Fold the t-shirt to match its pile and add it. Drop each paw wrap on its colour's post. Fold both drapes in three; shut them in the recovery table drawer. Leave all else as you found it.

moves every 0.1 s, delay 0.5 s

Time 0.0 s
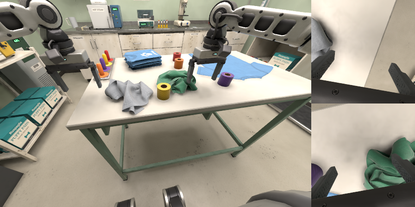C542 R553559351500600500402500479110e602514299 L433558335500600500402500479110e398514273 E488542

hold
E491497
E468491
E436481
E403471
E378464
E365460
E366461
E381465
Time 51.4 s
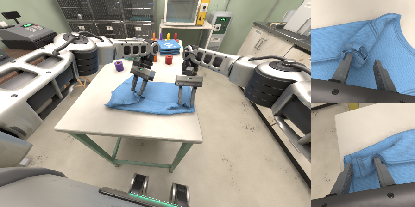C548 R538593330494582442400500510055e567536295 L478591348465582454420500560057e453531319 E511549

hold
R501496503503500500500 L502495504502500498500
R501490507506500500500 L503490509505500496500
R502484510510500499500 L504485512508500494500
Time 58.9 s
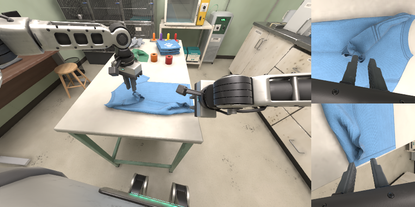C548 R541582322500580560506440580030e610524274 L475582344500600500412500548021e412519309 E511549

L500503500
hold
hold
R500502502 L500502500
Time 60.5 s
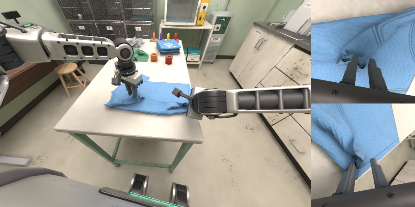C548 R542593330506577564522436574030e606533278 L475593344500600500414500552021e413522310 E511549

R500503502 L500503500
R500503502500500500492 L500503500500500500494
hold
R500500500500500500494 L500500500500500500497
hold
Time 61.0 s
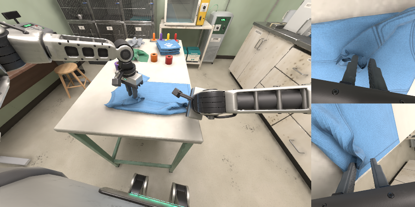C548 R542593330506576564522436574028e606532278 L475593344500600500414500552021e413523310 E511549

R500500500500500500497
hold
hold
hold
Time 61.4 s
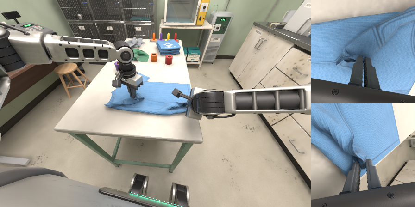C548 R542594331506576564522436574006e606533278 L475594344500600500415500552002e413523310 E511549

R500500500500500500497
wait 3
R501498498497500500500 L499495498500503500500
R502495496494499500500 L498490496500506500500
R503493495491499500500 L497484493500509500500
R504493493489499500500 L496481491500512500500
R504492492489499500500 L496480490500513500500
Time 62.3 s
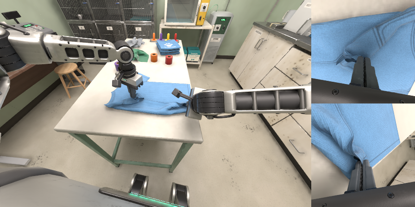C548 R542594331506576564522436574003e606533278 L475594344500600500415500552002e413523310 E511549

R504492492488498500500 L497480490499513500500
R503493491488498500500 L496481489499513501500
R503494491490498500500 L496482489500513501500
R503494490493498500500 L496484488501513500500
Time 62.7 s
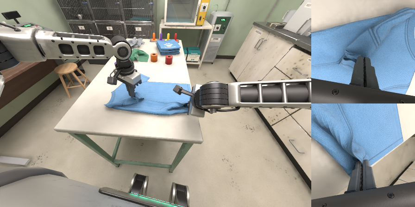C548 R543592329506583556521444580003e606530277 L473589342500600500421500561002e411522309 E511549

R502494490495498500500 L496484487502514500500
R502495489496498500500 L496484486502514500500
R502495489496498499500 L496484486502514501500e492492492
R503495488496498499500 L495486485502514501500e492491491
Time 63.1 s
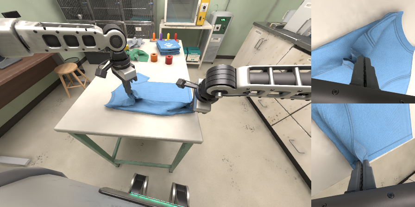C548 R544589325504591541519459589003e608526276 L472581338500600500434500576002e408519306 E511549

R503495488496498500500 L495486485502514501500
R502495488497498500500 L495486484502513500500
R501496487497498499500 L496486483502514500500
R501497486496498499500 L495488483502514501500
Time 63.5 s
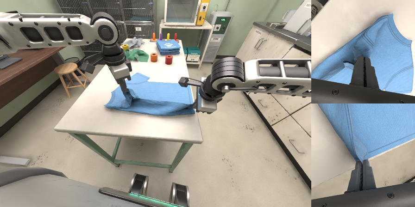C548 R545586321503594534516466592003e609524274 L470573332500600503451497587002e404516303 E511549

R502497487496498500500 L495489483502513501500
R501497489497498500500 L497491486501510500500
R500498492 L498494490501507500500
R500499497499499500500 L498497495501504501500
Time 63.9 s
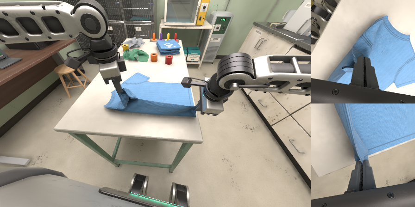C548 R546584315503595530513470595003e611523272 L468567325500600507471493595002e400514299 E511549

R500500499
hold
hold
hold
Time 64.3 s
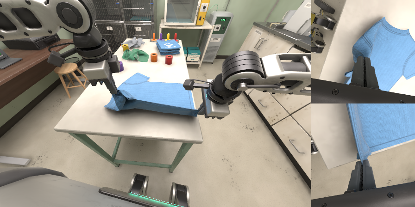C548 R547583310502597525510475596003e612522271 L466563318501600510488491599002e396513295 E511549

R501500503496500500500 L501500505497501500500
R501500505492500500500 L502500512495501500500
R501501509489500501500e493497507 L502501518493501500500
R501501510487500501500 L502502521492502501500
R501501511486500501500 L502503522491502501500
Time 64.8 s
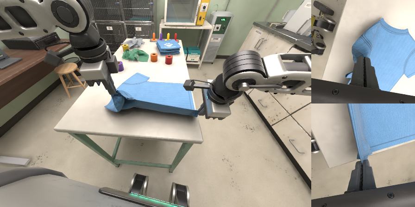C548 R547583309502597525510475596003e613522270 L466562318500599510490490599002e396513294 E511549

R501501510485500502500 L503503523491502501500
R500501510485500502500 L503504522491502501500
R501502509486500501500 L502504521492502501500
R501502509488500501500 L502506521493501500500e517501512
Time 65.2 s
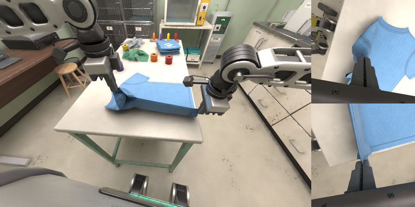C548 R547583312502599515510485598003e611521272 L466562322500600504491497600002e398513297 E511549

R501502509490500501500 L502508521493501500500e517501511
R501504508490500501500 L503510520493502500500
R501505508490500501500 L502512520494502501500
R501505509490500501500 L502514519494502501500
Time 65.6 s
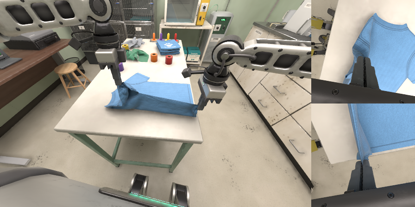C548 R547583316499600492510508599003e606523277 L468564332499599489495511599002e405514303 E511549

R500506508490500501500 L502516519494501500500
R500507507490500500500 L502517517494501500500
R501507507491500500500 L502517515494502500500
R501507506492500501500 L502518514496502500500
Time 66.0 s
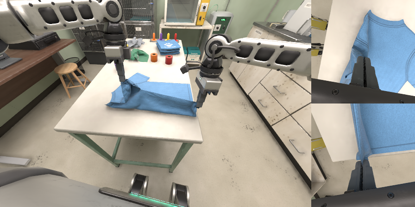C548 R548584320497597475510525596003e600525282 L469567341498598478497522598002e413515308 E511549

R501507506492500501500 L502519513497502500500
R500507505492500500500 L502520512498502500500
R500508505493500500500 L502522511498502500500
R501509504493500501500 L502523509498501499500
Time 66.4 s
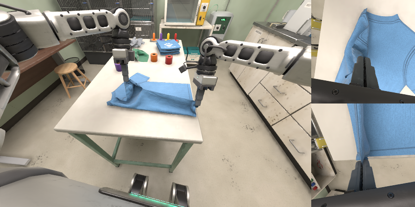C548 R548587323496592461509539591003e592528287 L470574349497595469499531595002e422519313 E511549

R501509504493500501500 L501523508498501499500
R500507503495500500500 L501519506498501500500
R499505501496499500500 L501514504498501500500
R500503500
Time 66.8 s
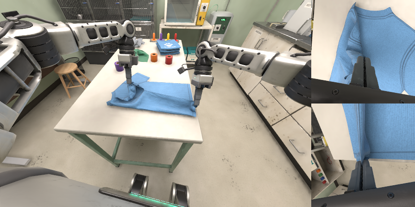C548 R548590326495586449509551586003e585532291 L471582355496593463502537593002e431525317 E511549

hold
L500500500
hold
hold
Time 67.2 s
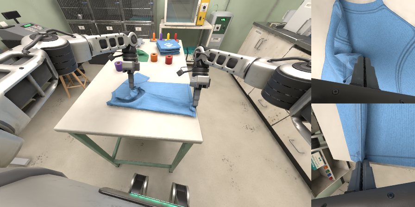C548 R549593328494581441508559580003e576536293 L471591358496592460504540592002e438531318 E511549

R500498500501501500500 L499495498501500500500e494492500
R500496499504501500500 L499487496502500500500
R500494498507500499500 L498479493504500500500
R500492498509500499500 L497474490505500499500
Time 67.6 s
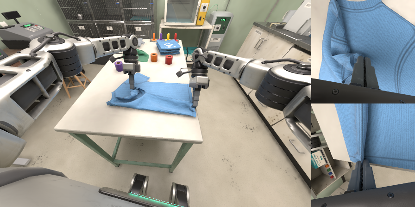C548 R549594328494580440508560579003e574537294 L471593359496591459504541591002e439532318 E511549

R500490497509500499500 L496471488505500499500
R500490496510500500500 L496472487505500499500
R499490495510500500500 L497473486505500500500
R499489495510500499500 L496474485505500500500e480482490
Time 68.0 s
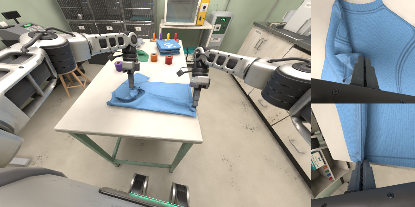C548 R548593327494582443508557582003e577536293 L471590357496592462504539592002e437529318 E511549

R500490495510500499500 L496475484505500499500
R500490494510500499500 L496477484506500499500
R500490493510500499500 L496478483507501499500
R499489493511500499500e516487489 L495479481508501499500
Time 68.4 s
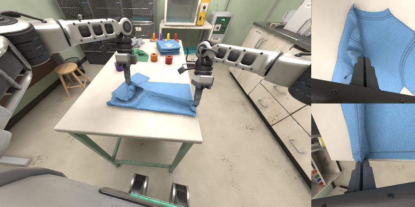C548 R548589326495590456509544589003e587531290 L469578352497595470504530595002e425522315 E511549

R499489493511500499500e515485488 L494479479508500499500
R499489492511500499500e514487488 L494480478507500499500
R500489491511500499500e514491488 L494481477507500500500
R500488491511500499500 L495482477507500500500
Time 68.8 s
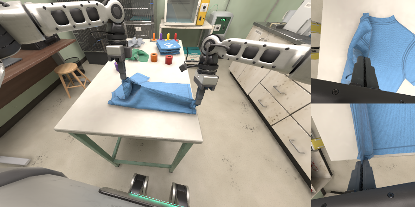C548 R548585323497595470509530595003e595527285 L468567345498598479505521598002e416516310 E511549

R499490492509500499500 L495486480506500499500
R499493494507500499500 L496490485504500499500
R500496497 L498494492502500500500
L499498497
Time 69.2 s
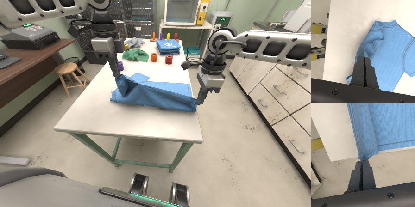C548 R548580320499599487510513599003e602521280 L465558336499600491505509599002e406512303 E511549

hold
hold
R500500500501500500500
R500501499 L501500499501500501500
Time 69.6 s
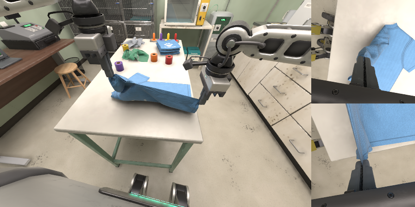C548 R547576317500600500510500600003e606518276 L463552328500600499505501600002e400510298 E511549

R500502498501500500500 L504501497502500503500
R499504496502500500500 L508502494502500506500
R499507494504500499500 L511503492502500508500
R499508493504500499500 L513503490502500510500
